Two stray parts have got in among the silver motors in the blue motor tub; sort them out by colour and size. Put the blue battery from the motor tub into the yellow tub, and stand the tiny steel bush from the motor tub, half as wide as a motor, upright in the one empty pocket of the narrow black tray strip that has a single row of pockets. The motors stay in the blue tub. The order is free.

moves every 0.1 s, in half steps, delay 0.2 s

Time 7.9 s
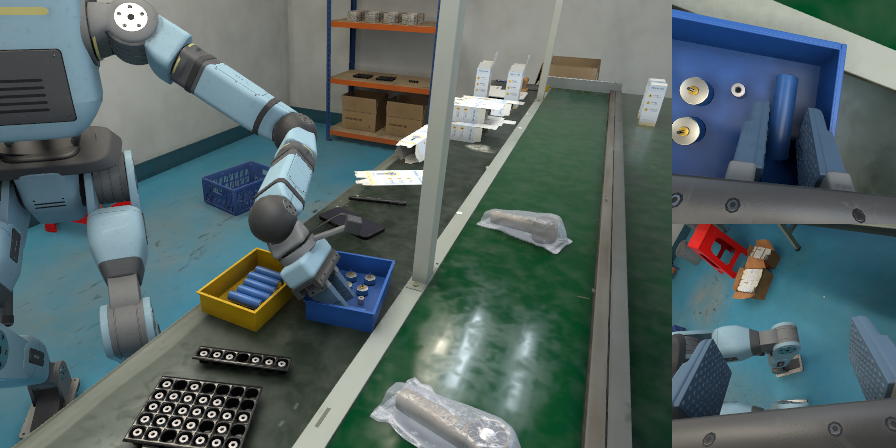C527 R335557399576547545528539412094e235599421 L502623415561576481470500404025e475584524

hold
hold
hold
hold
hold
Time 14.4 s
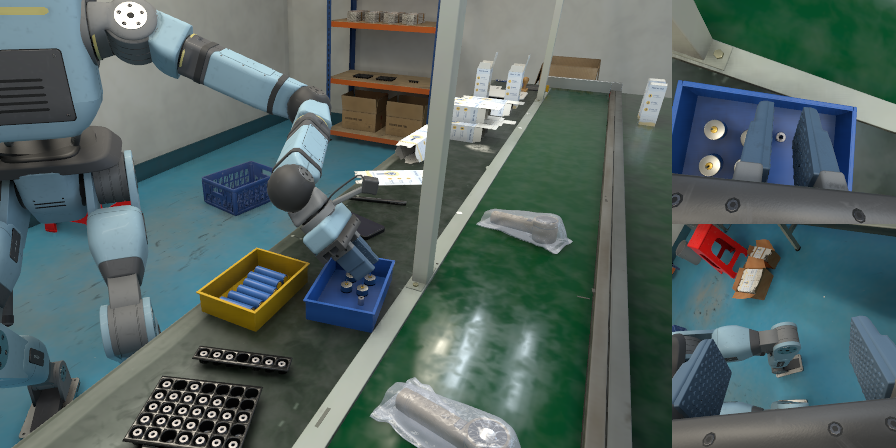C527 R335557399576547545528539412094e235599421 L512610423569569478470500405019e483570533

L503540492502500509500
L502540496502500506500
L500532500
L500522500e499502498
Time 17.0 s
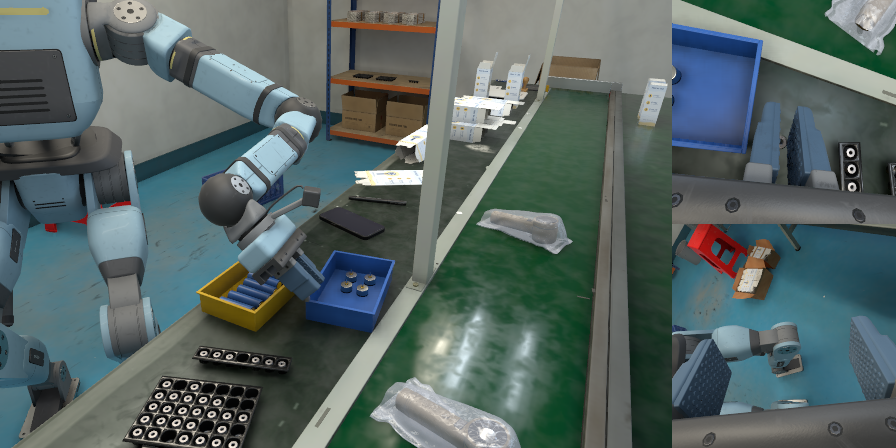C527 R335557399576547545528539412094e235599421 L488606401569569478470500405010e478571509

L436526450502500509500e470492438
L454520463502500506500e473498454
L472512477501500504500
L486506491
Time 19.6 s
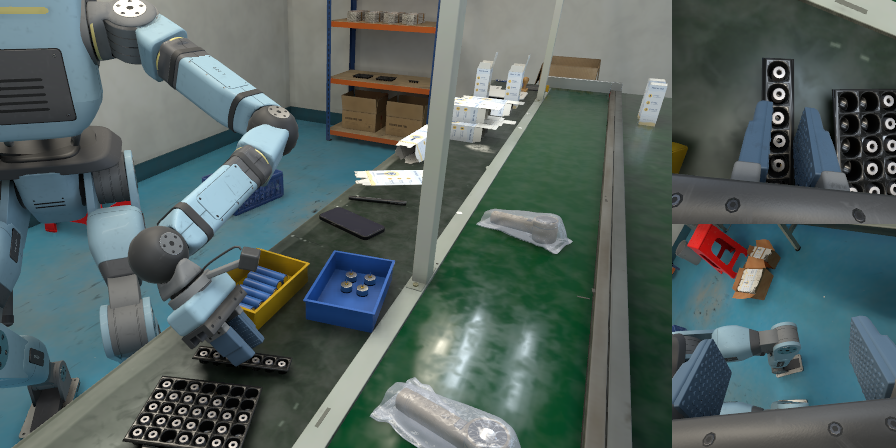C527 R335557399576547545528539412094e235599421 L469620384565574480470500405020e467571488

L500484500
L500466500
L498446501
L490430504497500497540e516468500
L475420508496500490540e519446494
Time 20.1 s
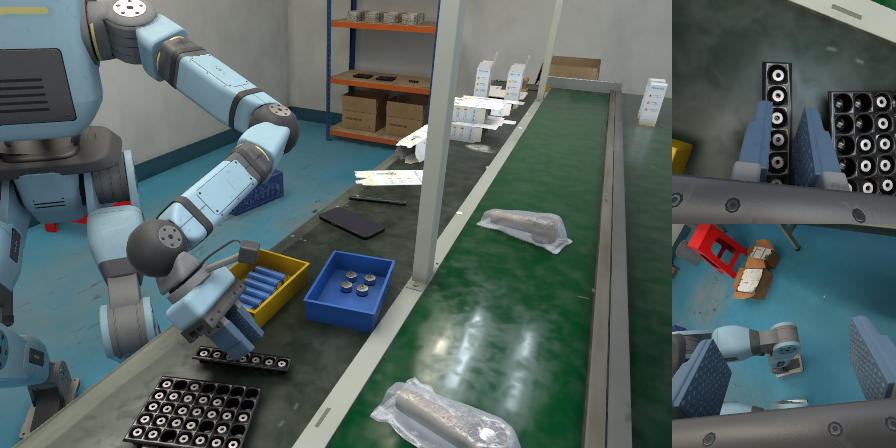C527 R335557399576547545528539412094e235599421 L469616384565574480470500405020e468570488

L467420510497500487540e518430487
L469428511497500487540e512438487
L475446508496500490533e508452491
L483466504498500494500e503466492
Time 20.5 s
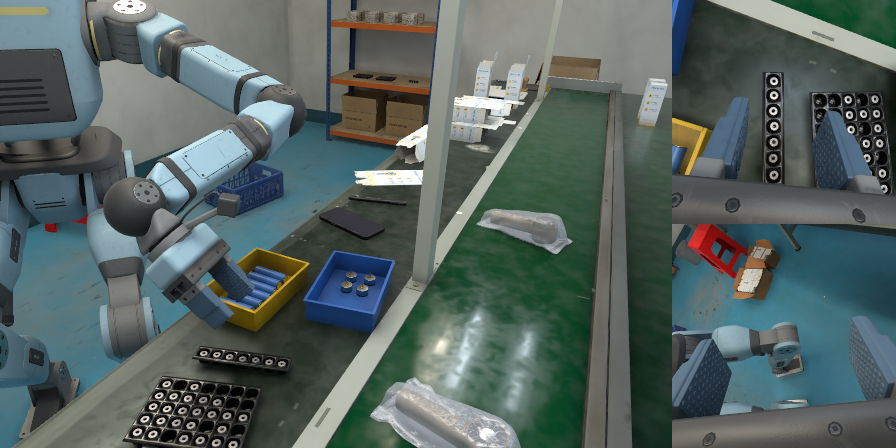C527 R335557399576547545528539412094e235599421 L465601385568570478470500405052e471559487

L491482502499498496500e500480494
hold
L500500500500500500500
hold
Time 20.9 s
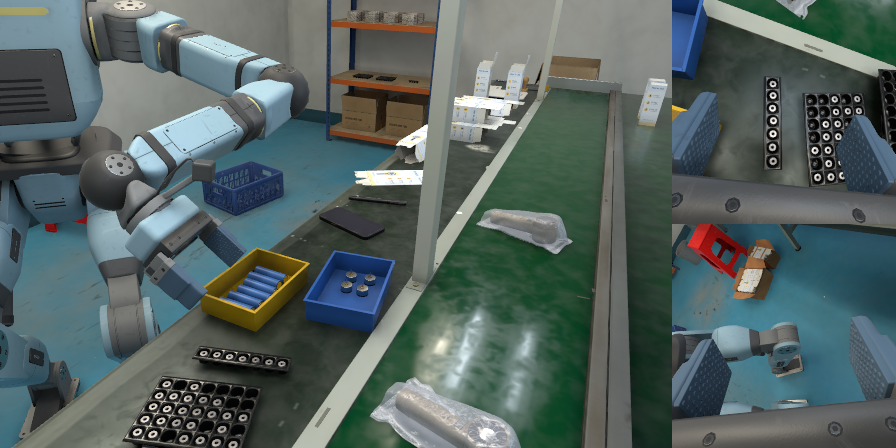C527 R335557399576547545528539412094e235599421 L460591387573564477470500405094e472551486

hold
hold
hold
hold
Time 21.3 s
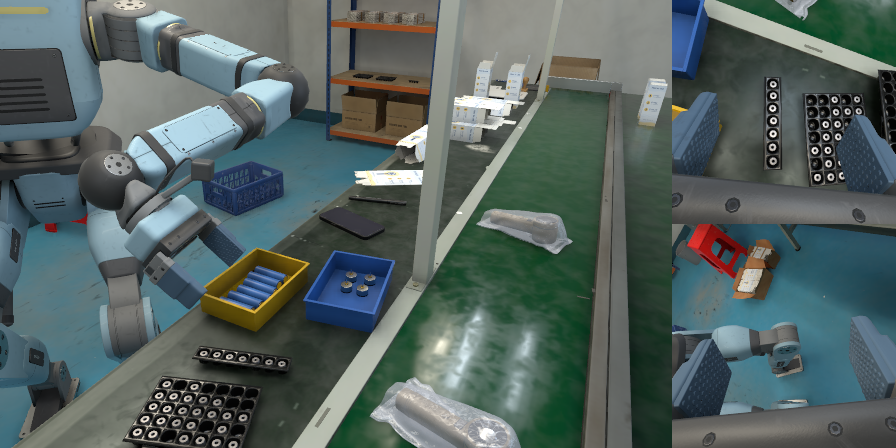C527 R335557399576547545528539412094e235599421 L460591387573564477470500405094e472551486

hold
hold
hold
hold
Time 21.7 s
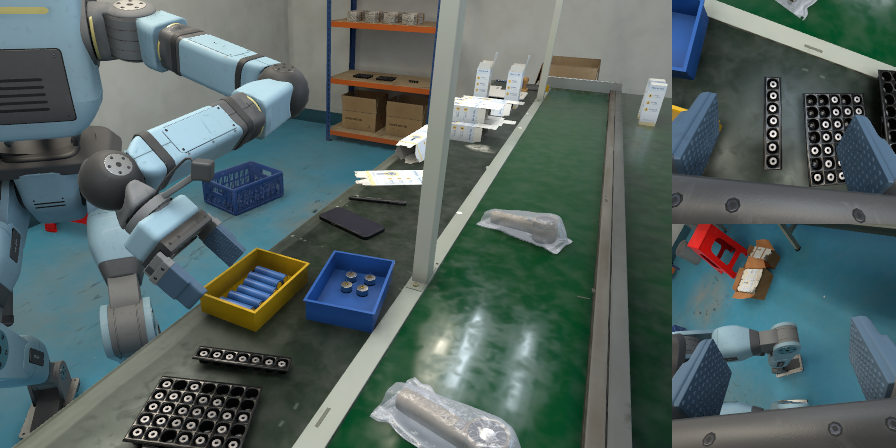C527 R335557399576547545528539412094e235599421 L460591387573564477470500405094e472551486

done
